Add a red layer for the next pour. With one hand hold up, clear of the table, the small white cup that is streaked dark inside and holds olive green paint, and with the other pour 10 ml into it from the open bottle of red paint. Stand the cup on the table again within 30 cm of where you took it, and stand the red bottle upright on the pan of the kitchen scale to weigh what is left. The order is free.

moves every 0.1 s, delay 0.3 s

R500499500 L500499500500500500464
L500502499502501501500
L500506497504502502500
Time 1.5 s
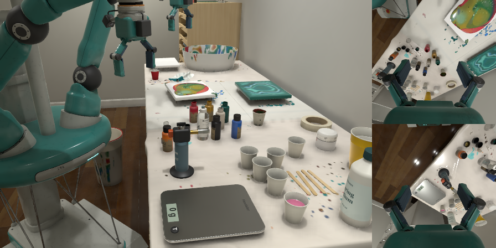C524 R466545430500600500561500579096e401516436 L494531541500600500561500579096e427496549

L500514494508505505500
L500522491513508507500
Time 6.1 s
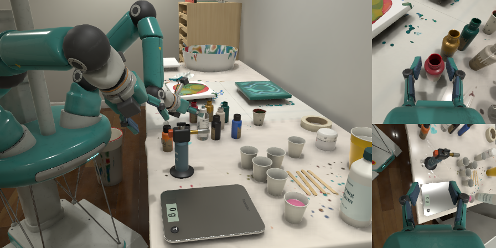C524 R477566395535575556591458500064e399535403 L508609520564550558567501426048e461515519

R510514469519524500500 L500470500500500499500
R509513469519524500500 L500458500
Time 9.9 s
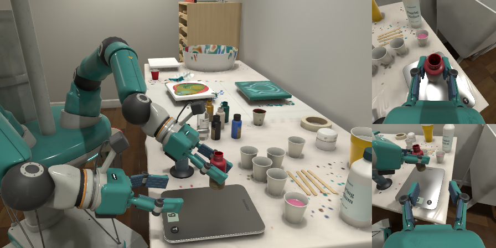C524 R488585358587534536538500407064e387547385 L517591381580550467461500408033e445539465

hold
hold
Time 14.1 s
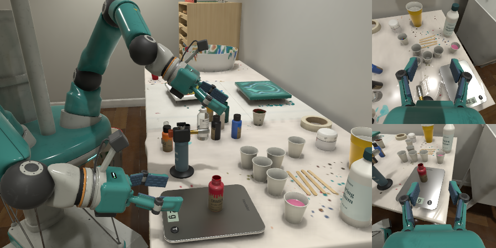C524 R488585358587534536538500407064e387546385 L522561420582554483482498402071e445512491

L523496554501489502500
L523501553500489502500
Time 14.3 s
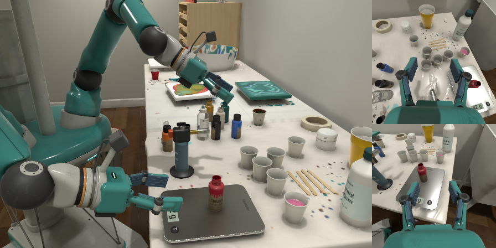C524 R488585358587534536538500407064e387546385 L527558431583555489489498401071e446509498

L523506553500490502500
R500498501 L522510553500490502500
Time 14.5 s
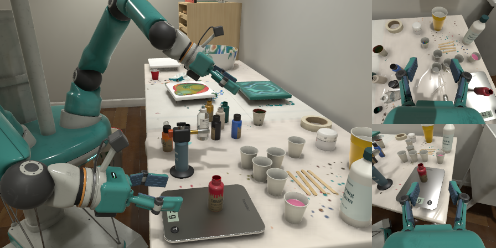C524 R488585358587534536538500407064e387546385 L532557443582557496496498400071e447508503

R502499504 L522515552500490501500
R505501508 L522518551500490501500
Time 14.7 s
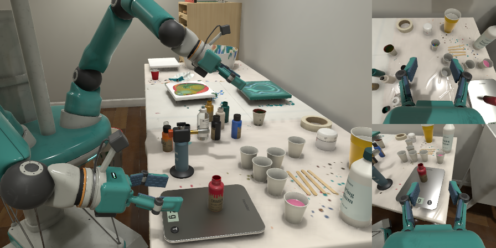C524 R488585358587534536538500407064e386546385 L538558454581558502504498400071e449507508

R511504515 L521522550501490501500
R516506521 L520524549501491501500
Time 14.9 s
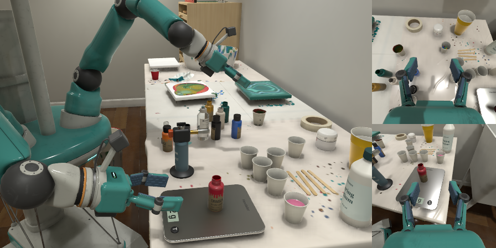C524 R488585358587534536538500407064e387546385 L543561465580559508511498401071e451507513

R519509526 L520526548500491501500
R521509529 L519527546500491501500
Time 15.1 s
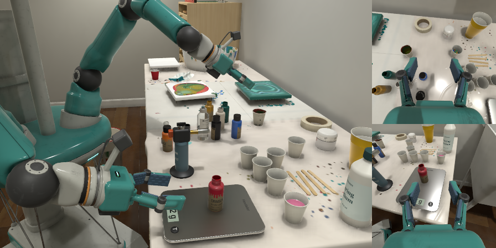C524 R490585360587534536538500407064e387546385 L548565476579560514519498402071e453508516

R519509528 L517531542501492501500
R516507524 L515535536501493501500
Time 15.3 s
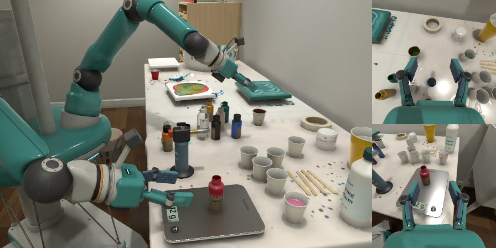C524 R494587365587534536538500407064e389546387 L553571487577560520525499403071e456510519

R511505517 L510535526500495500500
R507502510 L505533516500497500500
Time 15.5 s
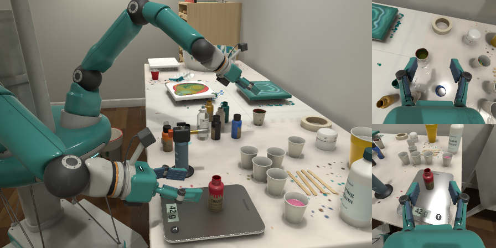C524 R499590372587534536538500407064e392546389 L557578496575561525531499405071e459513521

R503500505 L501526507
L500517502
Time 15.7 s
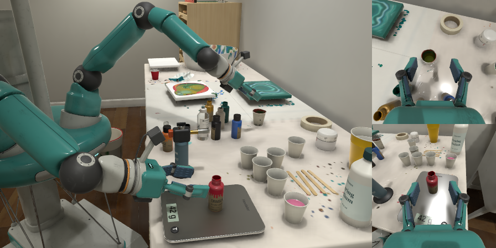C524 R502591376587534536538500407064e394546391 L560586503574561528536500407071e463517522

L499507500
hold
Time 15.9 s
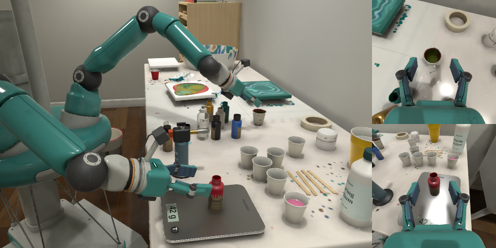C524 R504592378587534536538500407064e395546392 L561593506573562530538500407071e466520523

L499498500
hold
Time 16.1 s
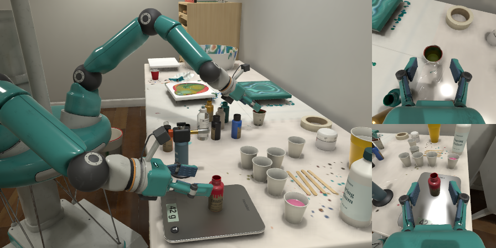C524 R504592378587534536538500407064e396546393 L561596506573562530538500407071e468522522

hold
R503502502 L501501501500499500500
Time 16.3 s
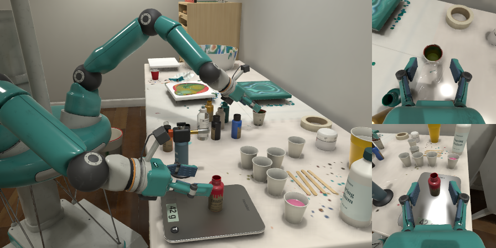C524 R504592378587534536538500407064e396546393 L561597506573561530538500407071e468522522

R507507504 L504504502500497500500
R512514506 L508509504500495500500
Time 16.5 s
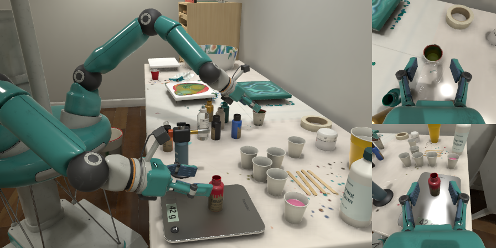C524 R504592378587534536538500407064e396546392 L561597506573561530538500407071e468522522

R515518507 L511513506500495500500
R516520508 L513517507500496500500
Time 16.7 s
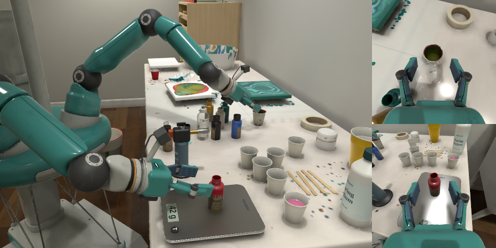C524 R505593379587534536538500407064e396547393 L561597506573562531539500408071e468523522

R515518508 L513517507500497500500
R511513506 L512514507
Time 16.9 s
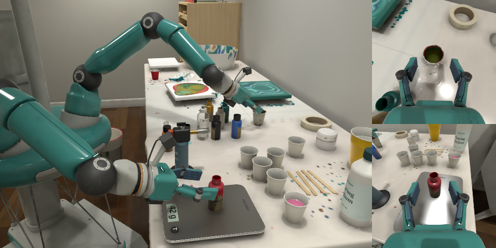C524 R508597380587534536538500407064e398550393 L564600507571562533542500409071e470525521

R508508504 L510511506
R504504502 L507508505
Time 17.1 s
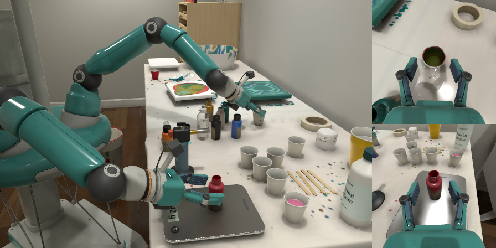C524 R511602381587534536538500407064e401555394 L567604509570562535545500411071e472529520

R502502501 L505506504
R501500500 L503503502
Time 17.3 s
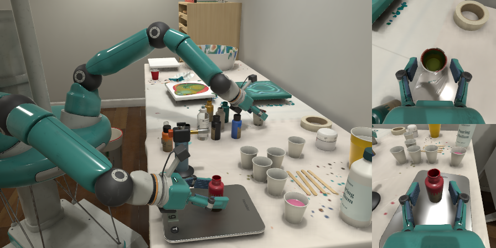C524 R514604382587534536538500407064e404560396 L569607510570562536546500411071e475533519

R500499501500500500468 L501501501500500500474
hold
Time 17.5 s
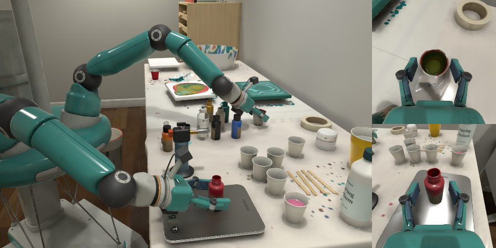C524 R514605383587534536538500407064e405562396 L571609511570562536546500411071e476535519

hold
L500498500
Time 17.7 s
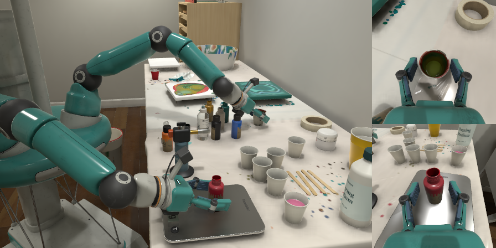C524 R515606383587534536538500407064e405563397 L572610511570562536545500411071e477536519

hold
hold
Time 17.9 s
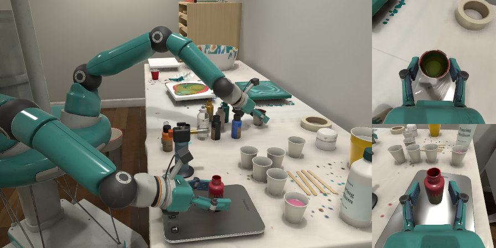C524 R515606383587534536538500407059e405563397 L572610511570562536546501411057e477537519

R499498500
R499496500 L499496501
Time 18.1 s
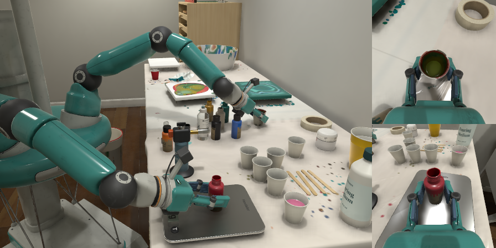C524 R515606383587534536538500407035e405563397 L572610511570562536546501411047e477537519

R499494500 L499491501
R500488500 L500481500
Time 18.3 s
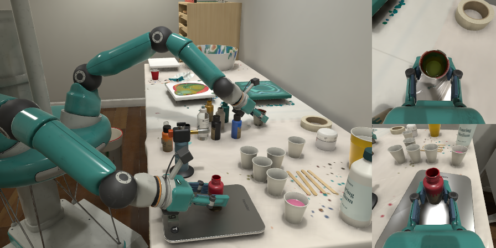C524 R515606383587534536538500407034e405563397 L572610511570562536546501411047e477537519

R500482501 L500472500
R499474501 L498463498500501500500
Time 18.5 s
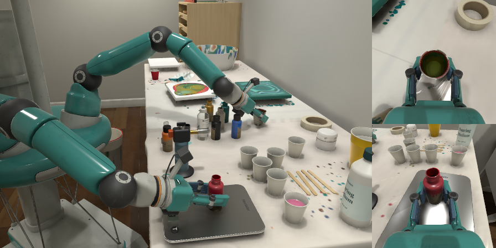C524 R515605383587534536538500407034e405563397 L572610511570562536545501411047e477537519

R499469502 L496456494500503500500
R499465507500498500500 L492458486500506500500
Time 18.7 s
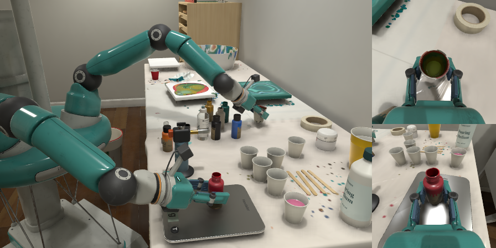C524 R515603383587534536538500407034e405562397 L572605511570562536545501411047e476535519

R498466513500496500500 L488464477500510500500
R498470521500493500500 L483473469500514500500
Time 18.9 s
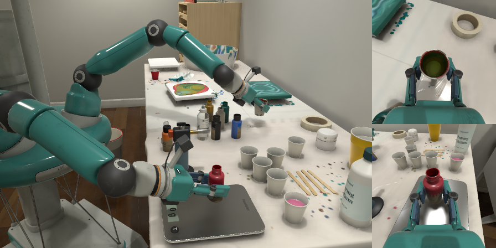C524 R515597383587534536538500407034e404558397 L572597510570562535544501410047e474531520

R497473528500490500500 L478479463500517500500
R496475533500488500500 L474483460500518500500
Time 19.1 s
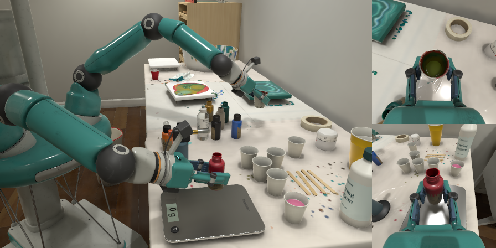C524 R515592384587534537539500408034e404554398 L570590508572562533541501409047e470526521

R496476534500488499500 L471484460499519500500
R496477535500488499500 L466484462499519500500
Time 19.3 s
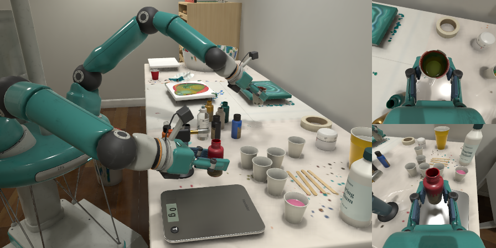C524 R514584390584534542545501411034e404551399 L565583499575562523528501404047e466521521

R496477536500487500500 L462483464500519500500
R496478535499488499500 L458483466500519500500
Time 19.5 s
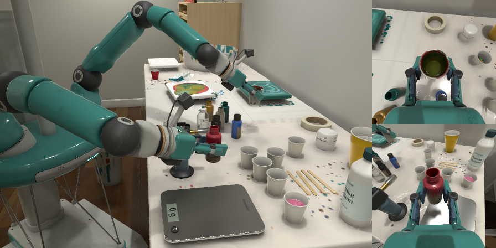C524 R514579397580534550553500415034e404548401 L559580490578562512515501401047e462516522

R496479533498489498500 L455484467500518500500
R495480531497489497500 L451485470499518501500
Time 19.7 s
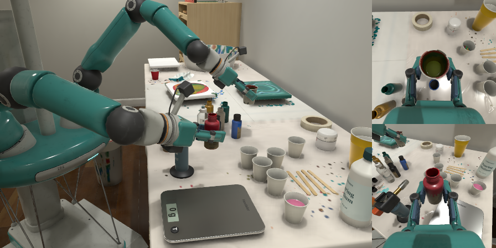C524 R513575404575534557560500420034e405546403 L552577482579561501501500400047e457511523

R495481529496490495500 L449485472499517501500
R495483527495491493500 L448486475500516501500
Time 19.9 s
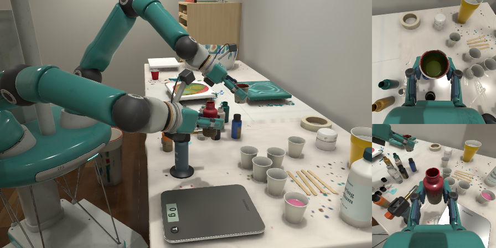C524 R513570412570534563567499426034e407546405 L542573475578561490487501401047e452506525

R494483526494491493500 L446486476500516500500
R494484526494491493500 L445486478500516500500
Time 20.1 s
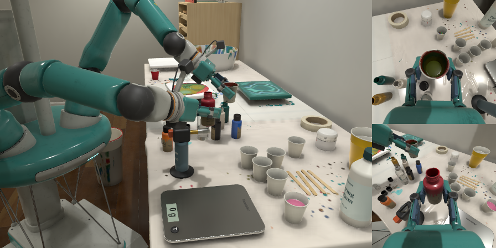C524 R512566418566534567573495431034e408544408 L531570469576561479474500403047e446502528

R495484526495491492500 L446487479500515501500
R495485526495491492500 L451489482500514501500
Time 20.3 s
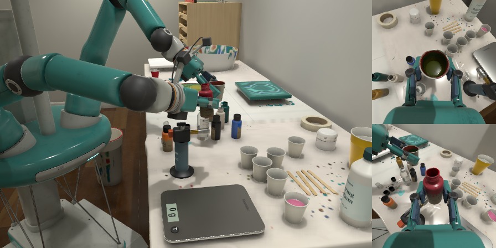C524 R511563424563534570577489437034e408542410 L520568464573562471463501407047e440499531

R495485525495492492500 L458491485500512501500
R494484525495492491500 L470493490500508500500
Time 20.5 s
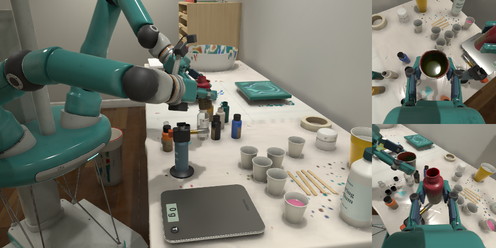C524 R510560430560534573580481443034e407539412 L508565459569561462452501412047e435497534

R494485524496491491500 L481495494500505500500
R495486522496492492500 L491497497
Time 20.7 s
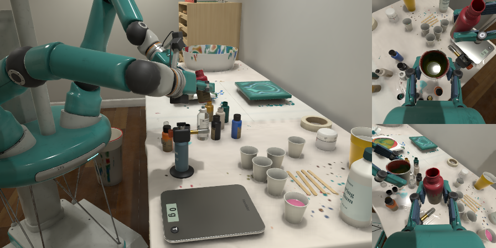C524 R509557435557533575582475449034e408537414 L498563455565562456444501417047e430495537

R496488519497494494500
R497490513498495496500
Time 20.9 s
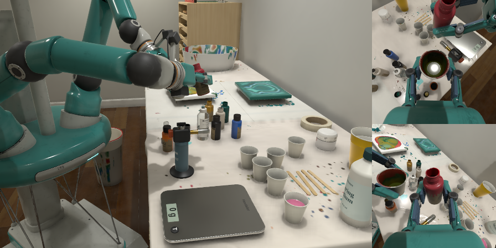C524 R508554441555532577583467455034e407535416 L492562454563561453440501420047e428495539

R498494508499497497500
R499498504
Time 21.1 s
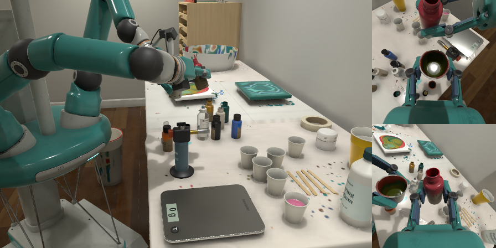C524 R507551445552532579583461461034e408534418 L491561453562562452438501421047e427495540

hold
hold
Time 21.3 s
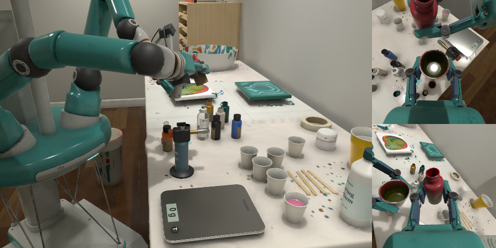C524 R507549448550531581584459464034e408533419 L491561453562562452438501421047e427495540

hold
hold
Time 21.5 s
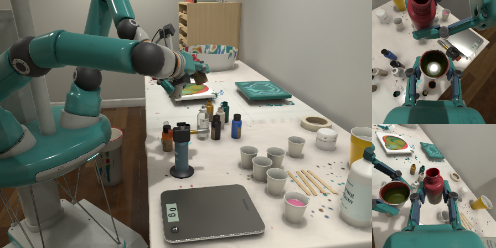C524 R507550448550531581583458464034e408533419 L491561453562562452438501421047e427495540

hold
R499498500499500496500
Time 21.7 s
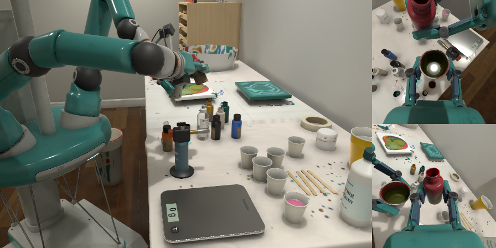C524 R507549448550531581583458464034e408533419 L491561453562562452439501421047e427495540

R498497500497500492500
R497497500495500489500
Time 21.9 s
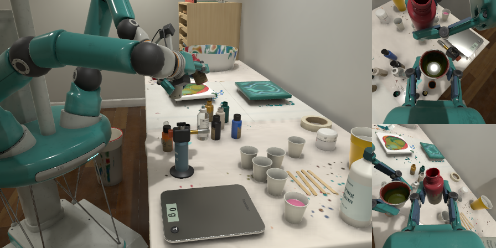C524 R507549448550531581583458464034e408533419 L491561453562562452439501421047e427495540

R496496501494500486500
R496496502493500484500
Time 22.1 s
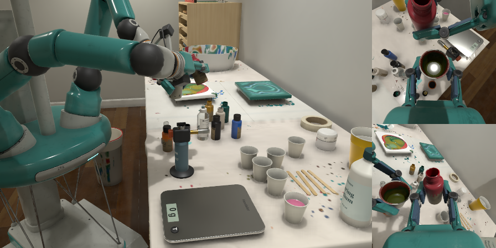C524 R506549448551530580582454465034e407532419 L491562453562562452439501421047e427495540

R496495501493500484500
R495495501493500484500
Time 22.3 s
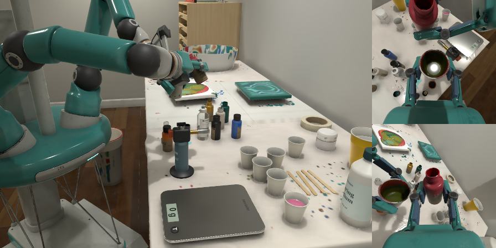C524 R506549448553529580579448466034e405529419 L491561453562562452439501421047e427495540

R494496501494500484500
R494496502494500484500
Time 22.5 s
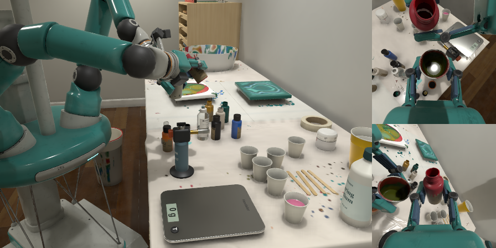C524 R505548448557526578570435470034e402526418 L491561453562562452439501421047e427495540

R495495501493500484500
R496494501493500484500
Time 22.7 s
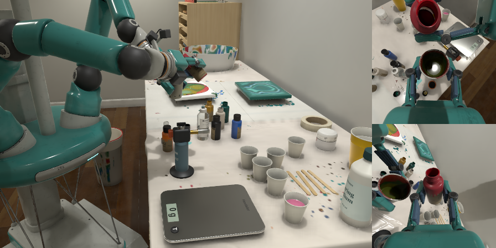C524 R504548449560523576562426474034e400523418 L491561453562562452439501421047e427495540

R497495501493499484500
R498495501493499484500
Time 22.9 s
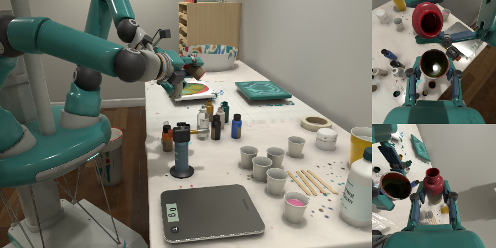C524 R503547449563519575552418477034e398521418 L491561453562562452439501421047e427495540

R498494501494500484500
R498494501494500484500
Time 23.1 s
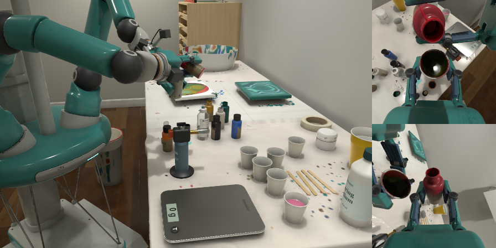C524 R502546449565516574542411482034e396519417 L491561453562562452439501421047e427495540

R498495501493500484500
R498494501493500484500
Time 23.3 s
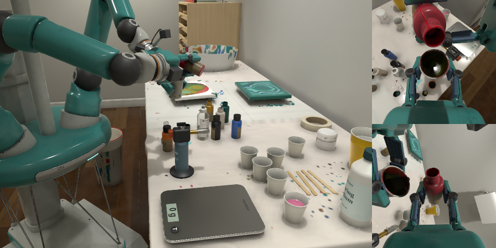C524 R502545449566512574531406487034e395519417 L491561453562562452439501421047e427495540

R497494501494500484500
R497494501494500483500
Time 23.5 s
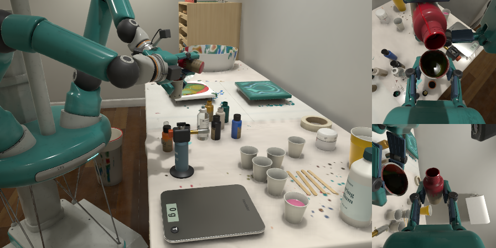C524 R502544449567507574520402492034e395518417 L491561453562562452439501421047e427495540

R498494501494500484500
R498495501495500487500
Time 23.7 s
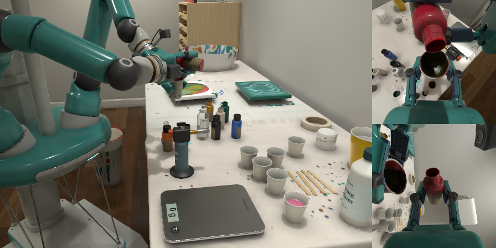C524 R501543450568503573508400497034e394518417 L491561453562562452439501421047e427495540

R498496501496500491500
R499498501498500495500
